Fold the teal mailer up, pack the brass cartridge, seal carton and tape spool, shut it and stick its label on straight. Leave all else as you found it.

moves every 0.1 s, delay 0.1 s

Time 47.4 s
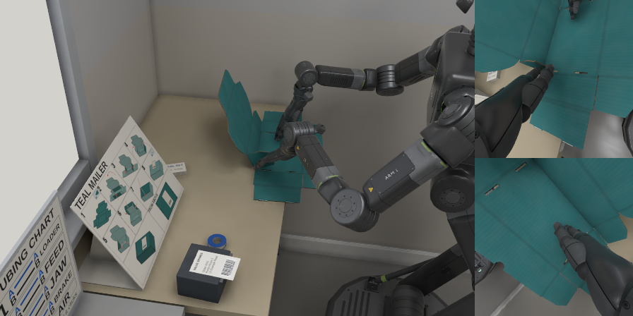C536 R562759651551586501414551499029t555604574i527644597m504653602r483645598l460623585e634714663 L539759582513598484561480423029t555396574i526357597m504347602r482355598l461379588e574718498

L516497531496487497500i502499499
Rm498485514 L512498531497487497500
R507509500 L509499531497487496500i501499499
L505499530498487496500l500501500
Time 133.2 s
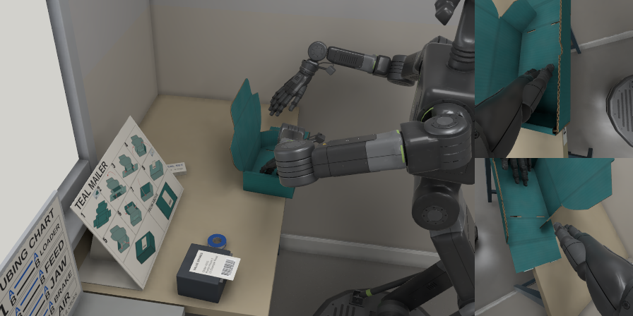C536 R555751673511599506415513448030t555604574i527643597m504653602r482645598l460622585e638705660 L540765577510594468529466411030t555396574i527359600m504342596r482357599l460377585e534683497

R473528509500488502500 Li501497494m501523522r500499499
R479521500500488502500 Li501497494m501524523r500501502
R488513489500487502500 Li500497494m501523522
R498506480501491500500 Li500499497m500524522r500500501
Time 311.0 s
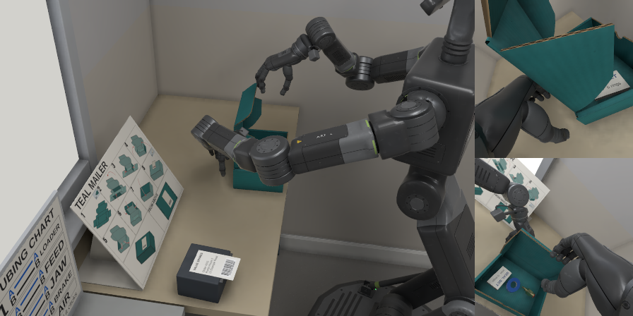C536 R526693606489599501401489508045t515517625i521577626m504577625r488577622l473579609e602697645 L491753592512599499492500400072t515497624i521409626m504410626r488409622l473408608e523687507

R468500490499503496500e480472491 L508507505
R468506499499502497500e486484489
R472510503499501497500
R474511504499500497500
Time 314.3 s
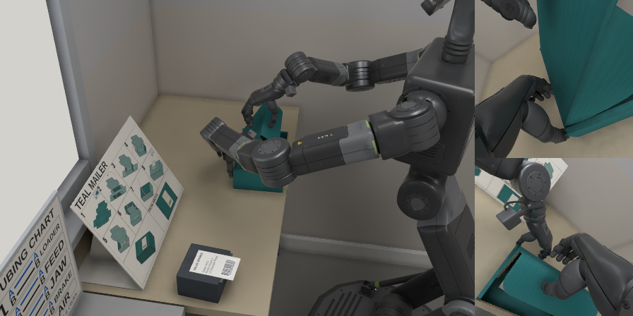C536 R519720600495600501401495513048t515514624i521577626m504577625r488577622l473579609e602700642 L497757595512599499492500400072t515497624i521409626m504410626r488409622l473408608e524689507

R513512500502500518500t499506500
R513512499502500518500
R514514499502500519500t500506500
R514516499503500519500
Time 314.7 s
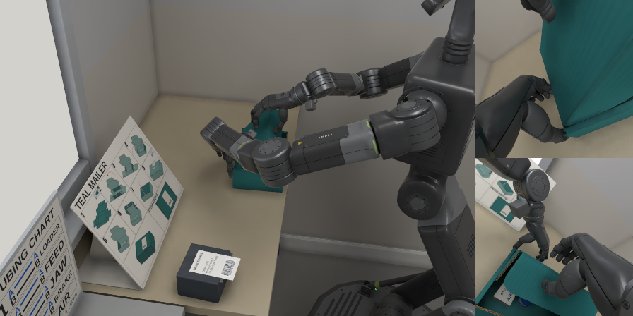C536 R524724599469595504406469513046t514516624i521577626m504577625r488577622l473579609e614709646 L497757595512599499492500400072t515497624i521409626m504410626r488409622l473408608e524689507

R514517499503500518500 Lt500501500
R513517499502500517500
R512516499502500515500t501503501e532517498
R510515499502500513500 Lt501500500i501500500
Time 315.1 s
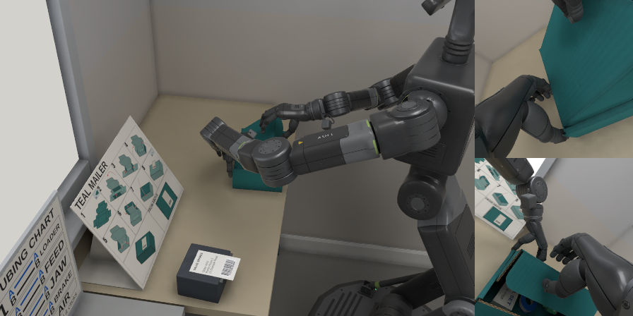C536 R529730599447585507416447511044t514518624i521577626m504577625r488577622l473579609e629718647 L496757595512599499492500400073t514497624i520409626m504410626r488409622l473408608e524689508

R506510500502500509500
R501505500501500504500 Li502500500
Rt501501500
hold
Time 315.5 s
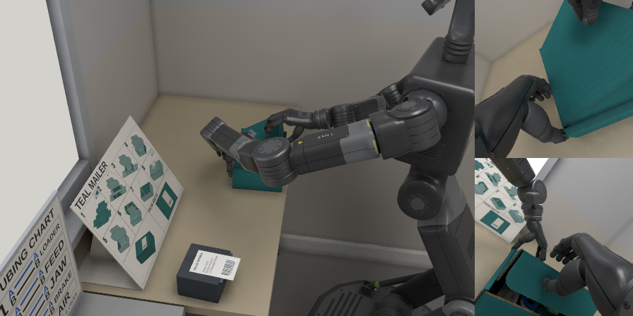C536 R531732598440579508421439510044t515518625i521577626m504577625r488577622l473579609e637722646 L496757595512599499492500400072t514497624i521409625m504410626r488409622l473408608e524689508

R499501501500500502500t501501500 Lt502501500
R502506501501500507500t501501500
R504512501501500510500
R503515501501500503500
R500515502500500494500
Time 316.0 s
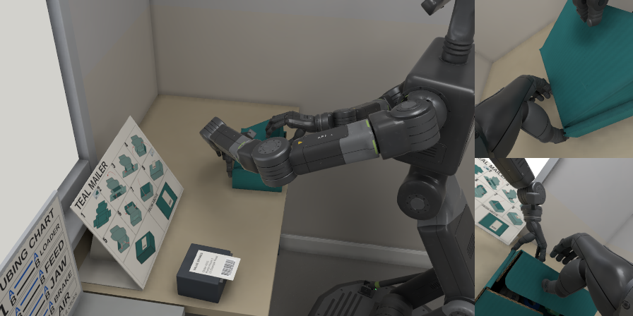C536 R532735598434575509426433510045t515517625i521577626m504577625r488577622l473579609e641725644 L496757595512599499492500400072t515497624i521409625m504410626r488409622l473408608e524689508

R496514502499500488500
R496514502498500486500
R496513501498500485500e480490505
R496511501498500484500t500504499 Lt502500500
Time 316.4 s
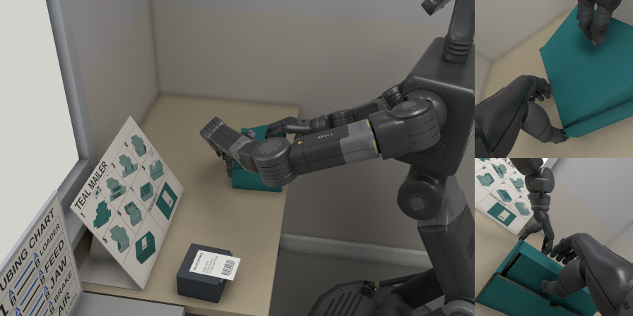C536 R533741598446584507417445511047t515515625i521577626m504577625r488577622l473579609e638723645 L496757595512599499492500400072t515497624i521409625m504410626r488409622l473408608e524689508

R497505499498500484500t500505499 Li502500499
R499500497499500484500t500507499
R500497496499500484500
R500496495498500483500t501506500
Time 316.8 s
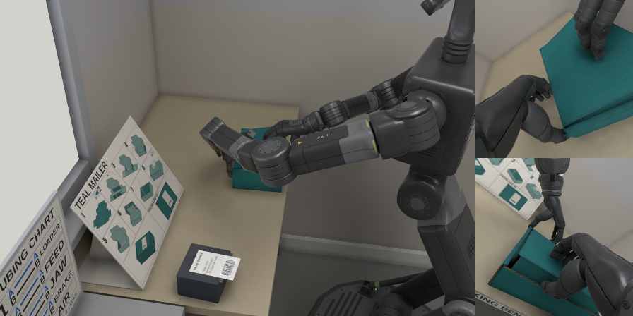C536 R533745598468595504406467512047t514515624i521577626m504577625r488577622l473579609e629719646 L496757595512599499492500400072t515497624i521410625m504410626r488409622l473408608e524689507

R500497495497500483500t501506500m501499500
R500500495498500483500m501498500 Li501499501
R500503497498500483500m501497500
R500506499498500484500e481490495 Li500499501
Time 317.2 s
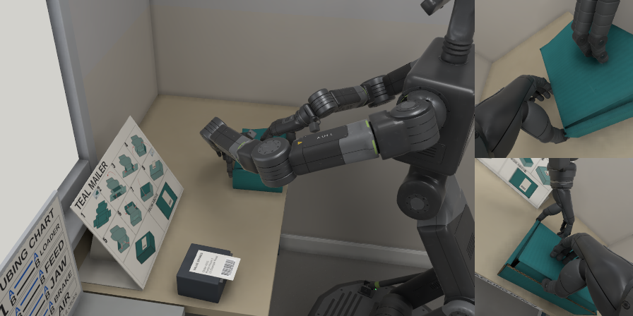C536 R533745596492600502401491513045t515518624i521577626m504579625r488577622l473579609e620715644 L496757595512599499492500400073t516497624i522410625m504410626r488409622l473408608e524689507

R500507500498500488500t501502500e486492497
R500506500499500492500t500497500 Lt499500500
R501507500499500494500m500501500 Li499500500
R500505500499500496500t499496500
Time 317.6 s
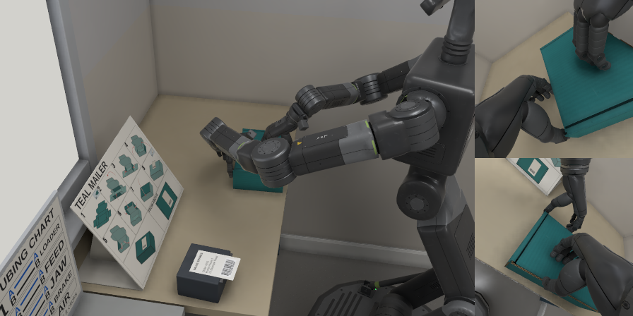C536 R533748596510599499401510513041t516521624i521578626m504576625r488577622l473579609e613712643 L496757595512599499492500400073t516497624i522409626m504410626r488409622l473408608e524689507

R501504501i501499500
Ri501500500
hold
hold
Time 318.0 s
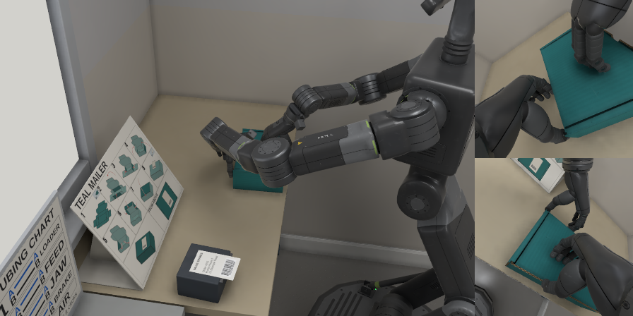C536 R533748596513599498402513513044t515517624i521576625m504577625r488577622l473579609e612711642 L497757595512599499492500400073t515497624i521409626m504410626r488409622l473408608e524689507

R503496500501500500500 L494493497t500496500i500502500m500503500r500503500l500506501
R504487501501499501500 L488487493t500491500i500507500m500509500r500508500l500511501
R504478508500497502500 L486480486501498501500t500488500i500510500m500512500r500511500
R506475518500494502500 L488476480502495502500t500489500i500510500m500510500r500511500l500505500
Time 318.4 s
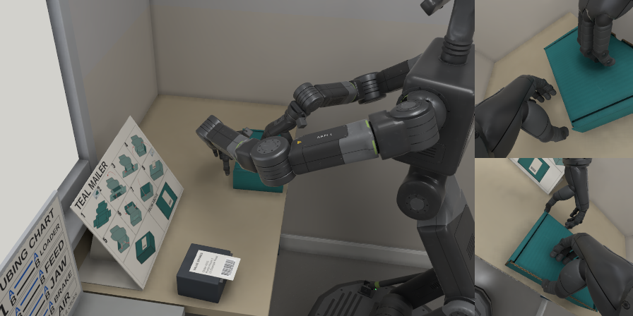C536 R534745596512599499401512512045t515517624i522577625m504577625r488577622l473579609e612711643 L493753593512599499492500400061t515491624i521414626m504416626r488414622l473417609e523688507

R510478530500490502500 L493472473502491503500t500496500i500504500r500505500l500503500
R513483539500486501500 L499469469503488504500t500497500i500505500r500503500e498479451
R514486544500484500500 L503467465503485506500i500503500m500502500
R513486545500484500500 L505467462503484506500t500491499i500506499m500503499
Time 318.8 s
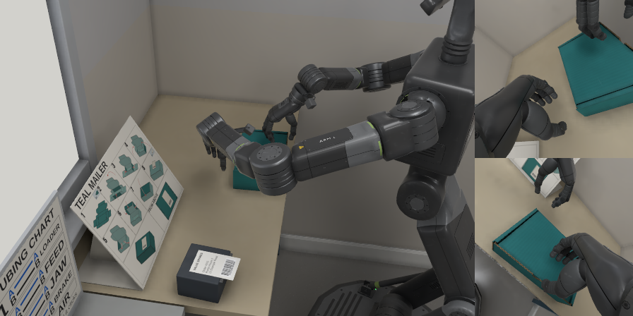C536 R538737610510599501401510495045t515517624i522577625m504577625r488577622l473579609e619706653 L490741581506600504507504400046t515484624i521422626m504423626r488422622l473421609e522681491

R513486545500485501500 L511471464504483505500t500499500i500502500m500501500
R513486545499485501500 L516477468504483504500m499499500
R513486545499484500500 L524484473504483502500i500499500
R512487542500485500500 L530489477504483501500i500499500m500499500
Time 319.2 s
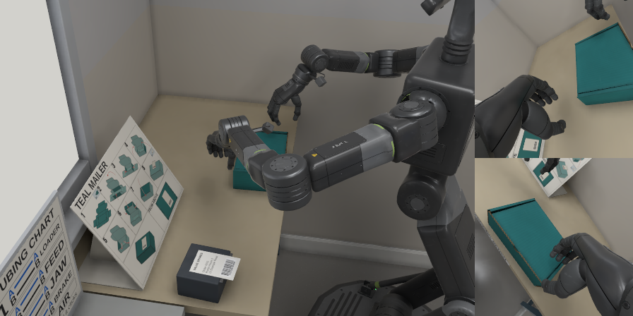C536 R543731629509600503404509472045t515517624i522577625m504577625r488577622l473579609e631699664 L494730566496599510531511406042t515482624i521425626m504424625r488423622l473421609e527673468

R507491527500491500500 L533492479504482502500
R503496510500497500500 L533493479504482502500
L533493478504482502500
L529493476504483503500
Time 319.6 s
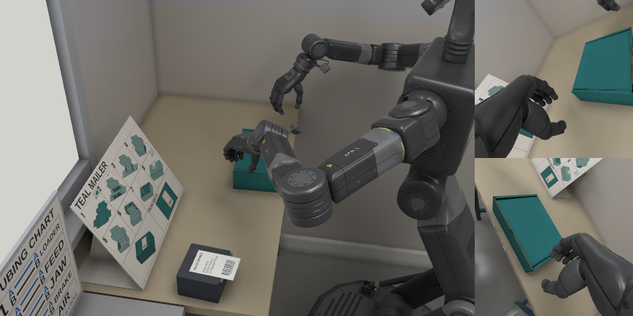C536 R545728639508600503408509462045t515517624i522577625m504577625r488577622l473579609e636695668 L508727557490598515554518418043t515482624i521424626m504424626r488423622l473421609e535672454

L519497462507484506500
L509502447510486509500
L505504443510488510500
L504505445509489510500
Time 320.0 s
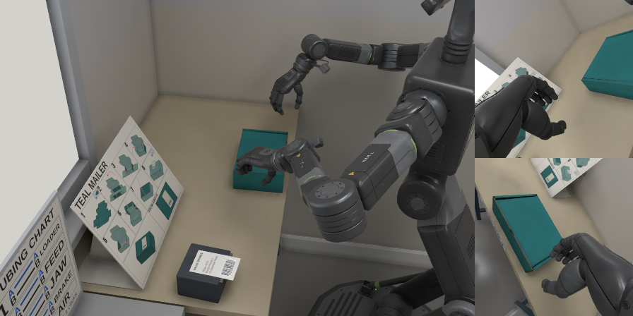C536 R545729639508600503408509462045t515517624i522577625m504577625r488577622l473579609e635695668 L514726539476594522569533435043t515482624i521424626m504424626r488423622l473421609e548667439

L504505448508489510500
L504505449508489510500
L503504448508489511500e525479489
L503505443508487513500e522487491
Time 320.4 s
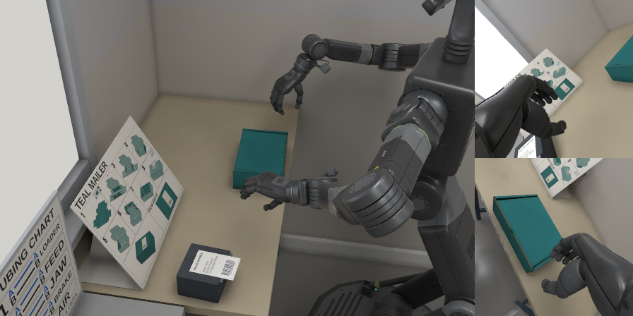C536 R545728638508600504408509462045t515517624i522577625m504577625r488577622l473579609e636695668 L515729516458586528572551452043t515482624i521424626m504424626r488423622l473421609e562654429

L503505440508486514500e514490494
L504506437507486515500
L504508439506487515500
L500514448506489516500
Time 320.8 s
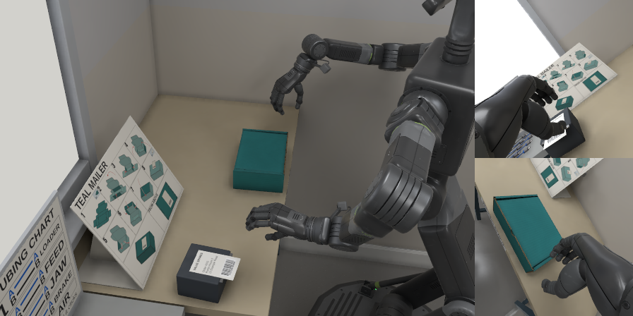C536 R545728638508600504408509462045t515517624i522577625m504577625r488577622l473579609e636695668 L516731489436572526567569473043t515482624i521424626m504424626r488423622l473421609e569649427

L496522461505491515500
L492530479503494513500
L489536495502497511500
R500500501 L488536504502498510500e474551522
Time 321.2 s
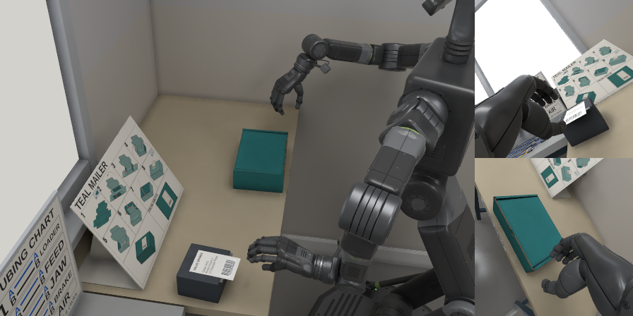C536 R545728638508600504408509462045t515517624i522577625m504577625r488577622l473579609e636695668 L513742475419554524552584485043t515482624i521424626m504424626r488423622l473421609e556666433

L490532505502499508500
L495520504501499505500
hold
L501500501
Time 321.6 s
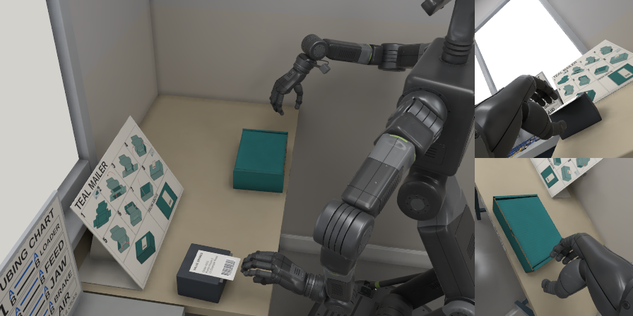C536 R545729638508600504408509462045t515517624i522577625m504577625r488577622l473579609e636695668 L510751476415547525545589487043t515482624i521424626m504424626r488423622l473421609e552678438

hold
hold
hold
R500500501 L499499501
R500501501 L499499501
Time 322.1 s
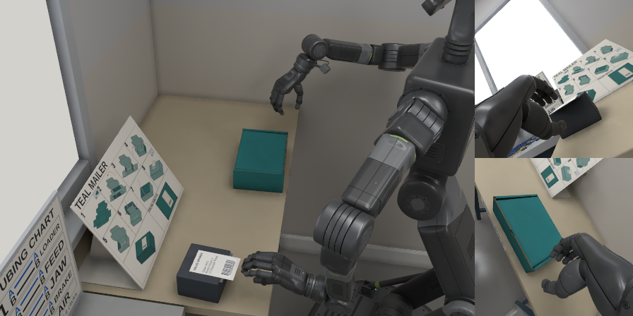C536 R545729638508600504408509462045t515517624i522577625m504577625r488577622l473579609e635695668 L510751476415547524545588487043t515482624i521424626m504424626r488423622l473421609e552679438

hold
L500499501
hold
hold
L493499503t500495500i500506500m500505500r500505500l500505500
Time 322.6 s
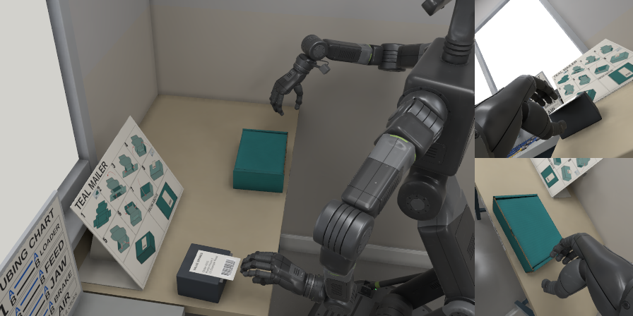C536 R545729638508600504408509462045t515517624i522577625m504577625r488577622l473579609e635695668 L510751476415547524545588487043t515482624i521424626m504424626r488423622l473421609e552679439

L486500505
L483500507t500495500i500506500m500505500r500505500l500505500
L483500507t500496500i500506500m500505500r500505500l500505500
L483500506t500496500i500506500m500505500r500505500l500505500
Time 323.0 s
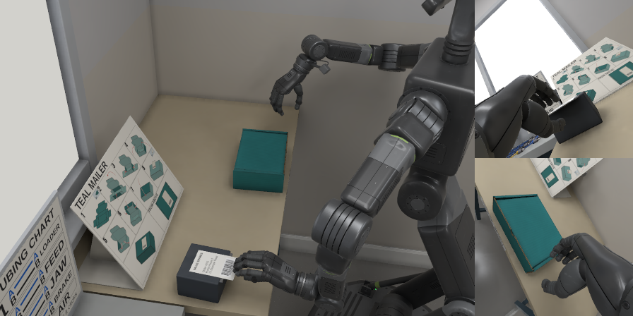C536 R545729638508600504408509462045t515517624i522577625m504577625r488577622l473579609e635695668 L504752478415547524545588487032t515477624i521431626m504429626r488428622l473426609e551679439

L484500506t500496500i500506500m500505500r500506500l500505500
L491499504t500496500i500506500m500506500r500506500l500505500
Lt499495500i500506500m500506500r500506500l500505500
R501499501 Lt499495500i500507500m500506500r500506500l500505500
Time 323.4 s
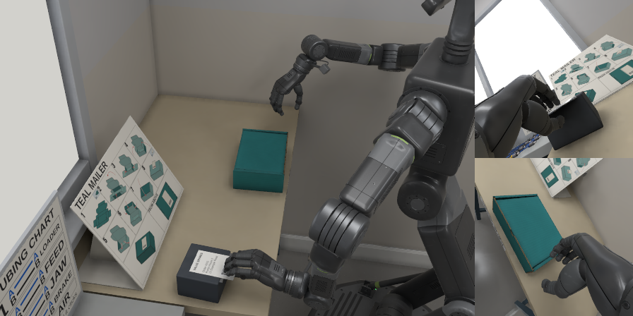C536 R545729638508600504408509462045t515517624i522577625m504577625r488577622l473579609e635695668 L498752480415547524545588487020t516472625i521438626m504437626r488436622l473433609e550680440

Lt500495500i500507500m500506500r500506500l500505500
Lt500495500i500507500m500506500r500506500l500505500
Lt500495500i500502499m500506500r500506500l500505500
Lt500495500m500504500r500506500l500505500
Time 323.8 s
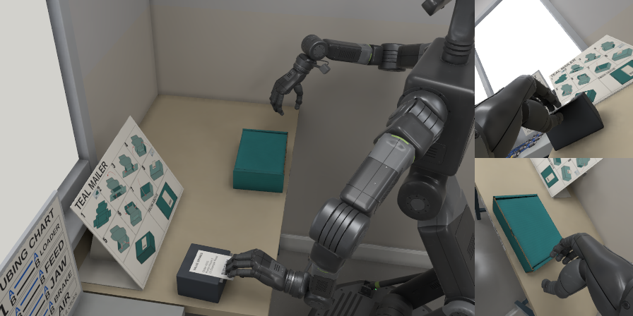C536 R545729638508600504408509462045t515517624i522577625m504577625r488577622l473579609e635695668 L498752480415547524545589487007t515466625i521444627m504443626r488444622l473440609e550679440

Lt500495500m500500499l500505500
Lt500495500r500501499l500505500
Lt500495500
Lt500494498i500504499m500504499r500502499l500504500
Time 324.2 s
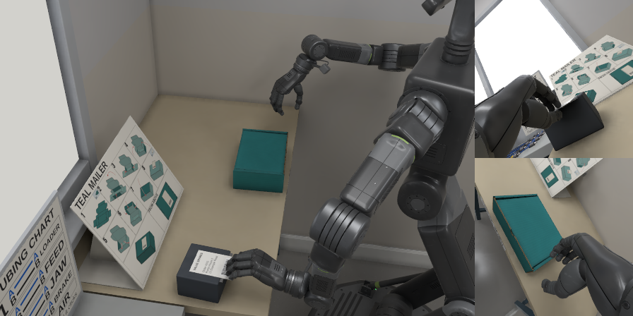C536 R545729638508600504408509462045t515517624i522577625m504577625r488577622l473579609e635695668 L498752480415547524545588487003t515462625i521444626m504443626r488446622l473446609e550679440

Lt501488495i499508497m500506498
L501494500500500499500t502484493i499511496m500508497r500503499
L504489499499501497500r500504498
L507485499499501496500
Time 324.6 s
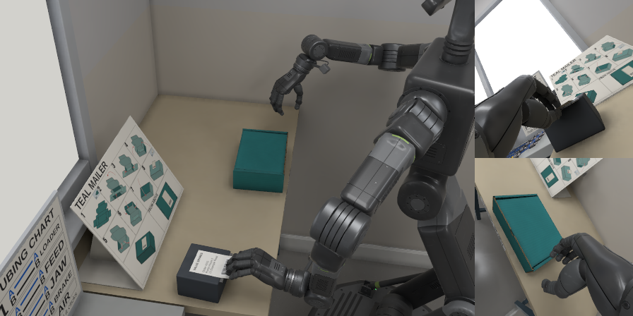C536 R545729638508600504408509462045t515517624i522577625m504577625r488577622l473579609e635695668 L498750480415547524545588487000t515458624i521446625m504445625r487446622l473449609e550678439

L509482499499500496500
L508479499499500496500t501488495i499509496r501501500
L508478498499500496500
L508477498499500496500
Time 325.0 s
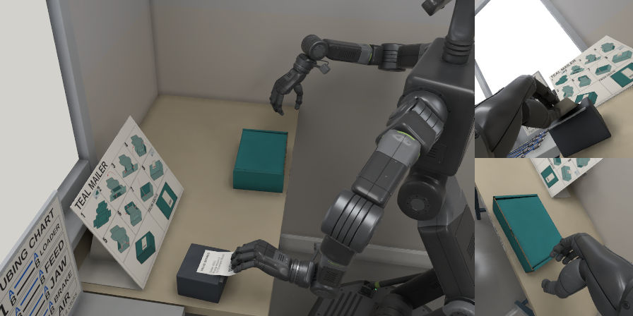C536 R545729638508600504408509462045t515517624i522577625m504577625r488577622l473579609e635695668 L501743479418553523551585485000t515457623i521446625m504447625r488449621l473449609e554670435

L508474498499500496500
L507470499
L506468500
L506467500
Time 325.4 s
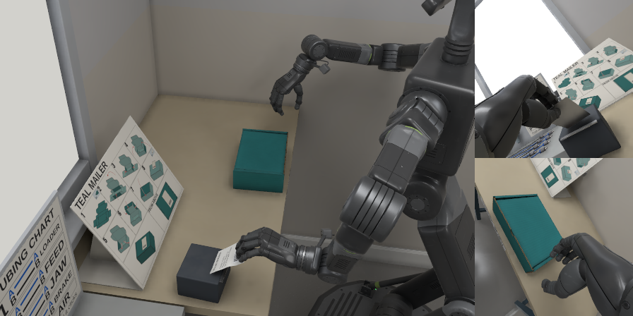C536 R545729638508600504408509462045t515517624i522577625m504577625r488577622l473579609e635695668 L504732478421557522555582484000t515457623i521446625m504447625r488449621l473449609e561658430

L506468499
L504480499
L501493501
Lt501489496m501506498
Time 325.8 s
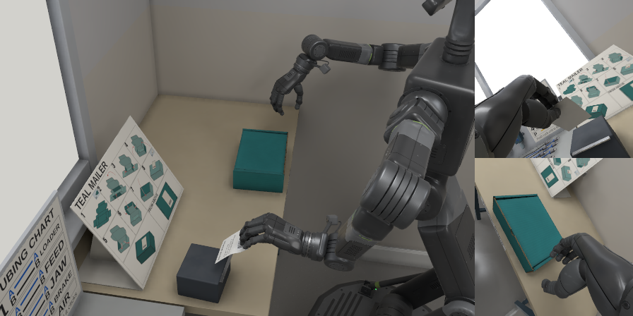C536 R545729638508600504408509462045t515517624i522577625m504577625r488577622l473579609e635695668 L506722477421557522555582484000t515457623i521446625m504447625r488449621l473449609e568647427

L500499501
R497500502500498500500 L501499505
R479504510501490498500 L505500527
R460508518502482496500 L509500551500499500500
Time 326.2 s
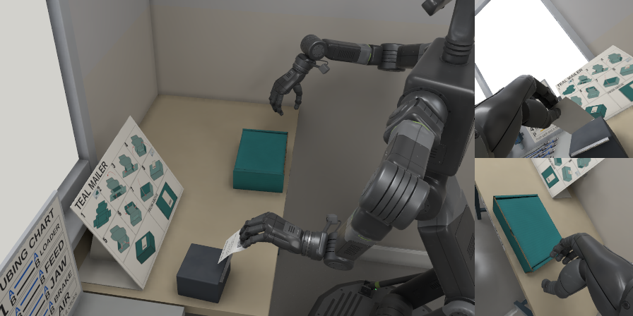C536 R544729639509600504409510459045t515517624i522577625m504577625r488577622l473579609e635695668 L507722479421557523555582484000t515457623i521446625m505447626r488449621l473449609e568648427

R453509520503480495500 L509501558500498500500
R456509518503481496500 L508501555500498500500
R469506513502486498500 L509501554500498500500
R486502506501493500500 L512501559
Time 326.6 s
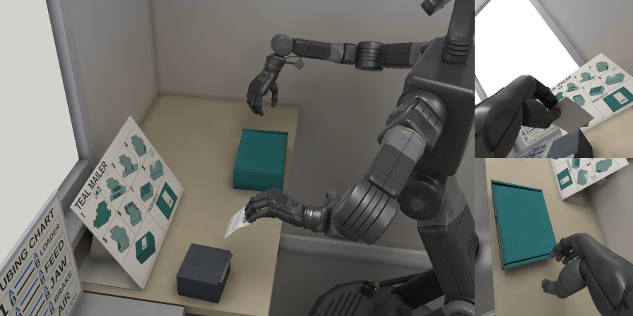C536 R525733647514599511425517436045t515517624i522577625m504577625r488577622l473579609e614690659 L510723503420557521555582486000t515457623i521446625m505447626r488449621l473449609e558661431

L513500563500499500500e463551540
L514499564500498501500e463553549
L512500565499498501500e468552556
L512502564499498500500e482554556
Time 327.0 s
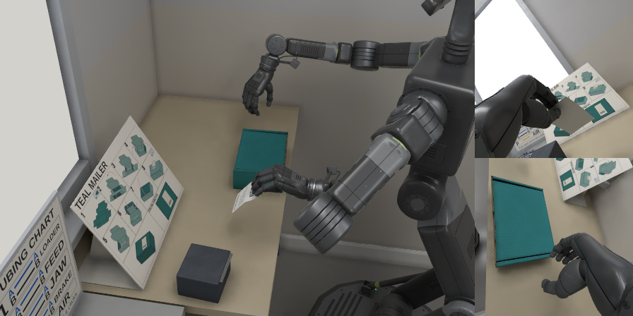C536 R523733648513598512427517434045t515517624i522577625m504577625r488577622l473579609e609688657 L515723529420556518555583488000t515457623i521446625m505447626r488449621l473449609e543682447

L512500564t500489496m500506496e497557554
L513501563501498500500e511560552
L513501563e521559553
L513500563500499501500e530555555
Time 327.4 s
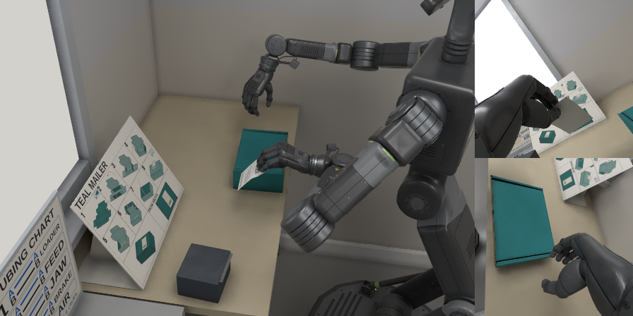C536 R523734647513598512427517434045t515517624i522577625m504577625r488577622l473579609e609688657 L519724557419557516556582489000t515457623i521446625m504447625r488449621l473449609e541707471

L513501564500499501500e538551557
L512501563501498501500e539539559
L512501562e528523562
L512500563500499501500e518509564
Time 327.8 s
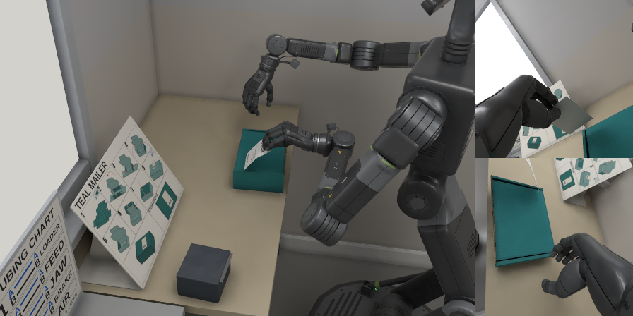C536 R523733648513599512427517434045t515517624i522577625m504577625r488577622l473579609e609688657 L524725584419557513556582491000t515457623i521446625m504447625r488449621l473449609e555728496

L511500564500499501500e515501565
L511500563500499501500e516494563
L510500548
L506499523501500500500
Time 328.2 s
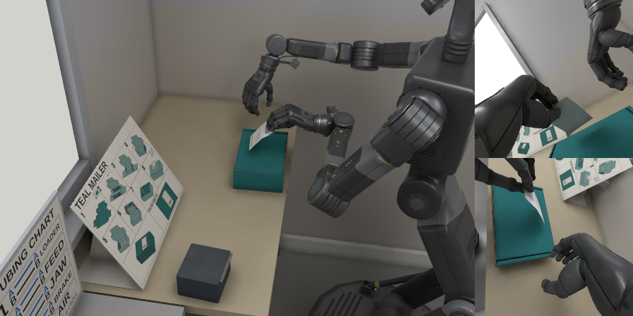C536 R523734648513599512427517434045t515517624i522577625m504577625r488577622l473579609e609688657 L529726611418556511555583492000t515457623i521446625m504447625r488449621l473449609e563729524

hold
hold
hold
hold
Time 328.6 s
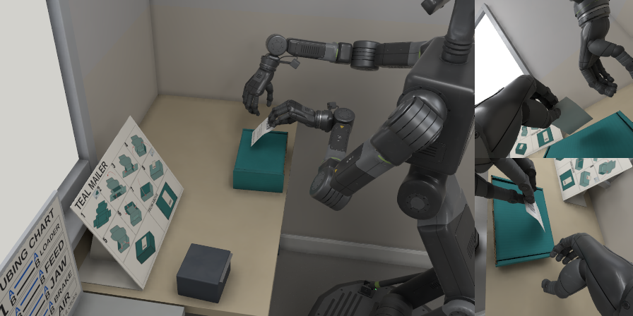C536 R523733648513599512427517434045t515517624i522577625m504577625r488577622l473579609e609688657 L530726614418556511556583493000t515457623i521446625m504447625r488449621l473449609e565728530

hold
R501498499 L501499498
Lt500490497i500509497
hold
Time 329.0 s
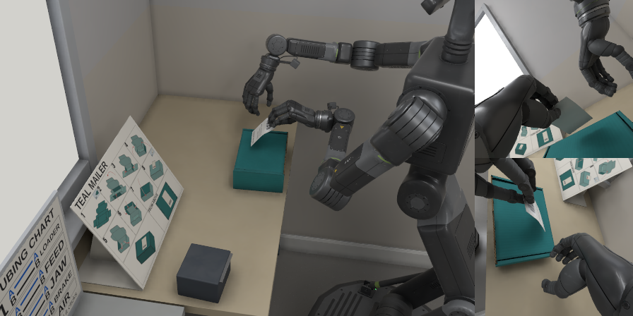C536 R523733648513599512427517434045t515517624i522577625m504577625r488577622l473579609e609688657 L530726614418556511556583492000t515457623i521446625m504447625r488449621l473449609e565728529

hold
hold
L491507501496504501500
L484514503493507501500
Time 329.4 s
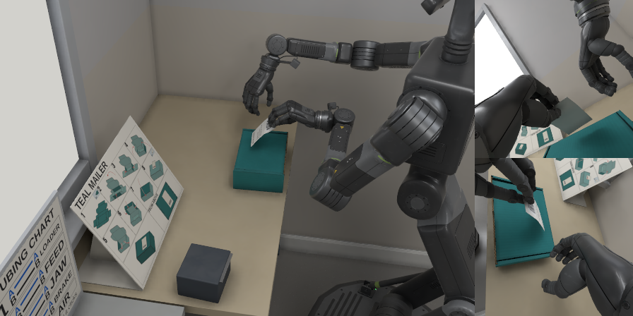C536 R523733648513599512427517434045t515517624i522577625m504577625r488577622l473579609e609688657 L530726614418556511555583492000t515457624i521446625m504447625r488449621l473449609e565728529

L488515501
L498513499499502499500
L507511498500501498500
R501499497 L511510498499500496500
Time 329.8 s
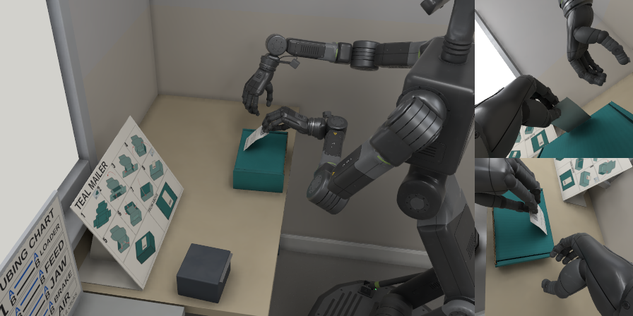C536 R523733648513599512427517434045t515517624i522577625m504577625r488577622l473579609e609688657 L526733615419557513555582483000t515457624i521446625m504447625r488449621l473449609e563728526

R498502486501497499500 L512510498499500496500
R494506473503494498500 L509510497500500496500
R492509467503493497500 L507512497500500495500
R492509467503493497500 L506513497500500495500e503502500
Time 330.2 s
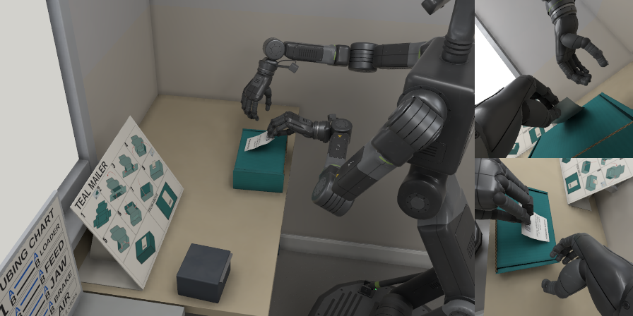C536 R521735641514598515431520430045t515517624i522577625m504577625r488577622l473579609e606689654 L530738614422562512559578483000t515457624i521446625m504447625r488449621l473449609e566730526

R492508466503493497500 L505514498499500496500
R493508468503494498500 L503513498499500496500
R495511475502496499500e489500487 L503507499
R497514482501497499500
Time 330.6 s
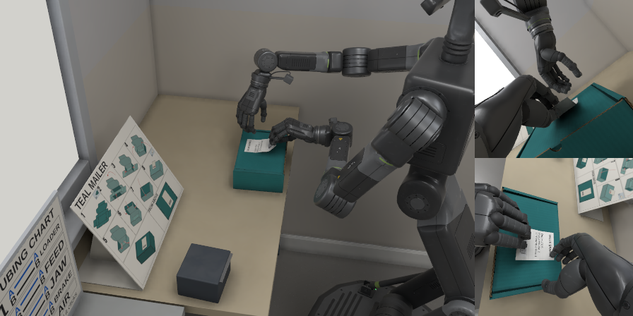C536 R518741627516597520439526425045t515517624i522577625m504577625r488577622l473579609e599690646 L532745614427567512565574482000t515457624i521446625m504447625r488449621l473449609e568731525

R499513489
R500513493
R501512495
R500510495
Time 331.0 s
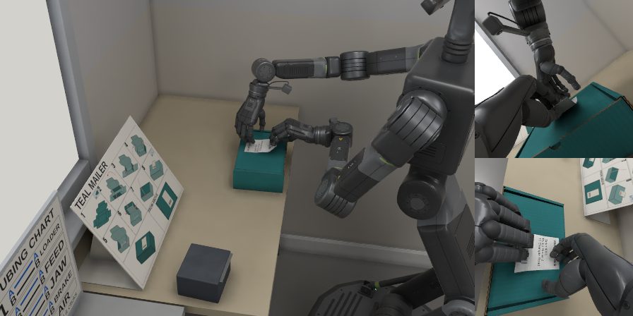C536 R517746623517596521441527424045t515517624i522577625m504577625r488577622l473579609e598691643 L532745614427567512565574482000t515457624i521446625m504447625r488449621l473449609e568731525

R501507497
Ri500504500 L500500499
Ri500506501
Ri500507501m500503501
